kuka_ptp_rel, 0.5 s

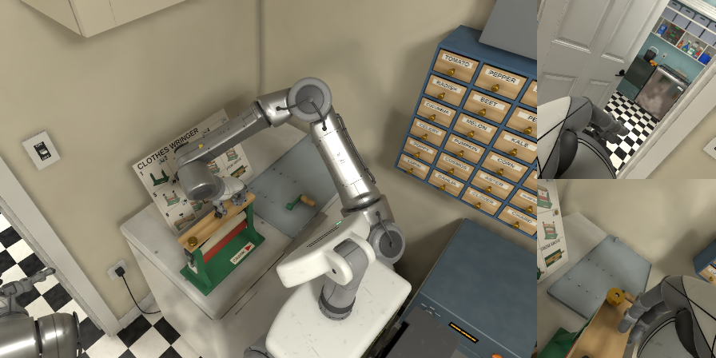R joints 133 38 -116 99 -62 95 -27, 493 -89 257, 0 0 -100, 5 -100 0, 39, tips 15 27 133, 26 82 136, 6 82 136, -11 44 71. L joints 31 52 22 129 52 -94 98, 604 422 377, 62 -65 -44, -69 -72 7, 104, tips 9 10 133, 25 -112 135, 6 -113 135, -11 -113 131. Torso joints 678. Base. Camera -74 335 1124, 47 -49 -73, -71 -70 1

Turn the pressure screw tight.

R: PTP_REL {A1 -0.88, A2 -3.36, A3 0.91, A4 -4.74, A5 0.68, A6 1.08, A7 -0.92}
R: GRIP(48.9)
R: SET_thumb({thumb_x -1.0, thumb_y -6.0, thumb_z 0.0})
L: PTP_REL {A1 0.11, A2 0.02, A3 -0.15, A4 0.11, A5 -0.08, A6 -0.09, A7 0.14}
